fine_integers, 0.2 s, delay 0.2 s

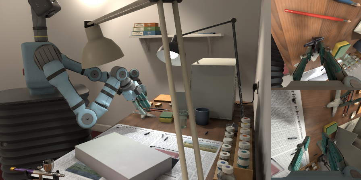R 462 -213 112, 57 15 -81, 63 56 54, 39. L 557 5 29, 10 -52 -85, 77 -50 40, 23. Camera 23 -1297 462, 34 92 -22, 94 -35 -3
46152,-21299,11151,11641,23415,5537,3872,55703,488,2950,23336,11436,-1964,2297

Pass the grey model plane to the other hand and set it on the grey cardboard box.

46151,-21301,11123,11641,23414,5535,3873,55738,466,2923,23333,11443,-1948,1001
